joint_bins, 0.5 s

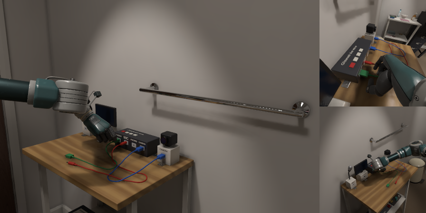R joints 77 39 -96 90 -137 102 -14, 616 -259 44, 46 -10 -88, -23 -97 0, 17, tips 17 24 107, 17 70 107, 6 43 74, -9 40 64, -21 39 58. Torso joints 613. Base. Camera -184 -1004 441, 83 52 -22, 53 -85 1

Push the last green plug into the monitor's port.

134 160 116 183 107 104 102 38 128 130 128 128 127 128 128 128 128 128 128 129 128 128 128 129 127 128 128
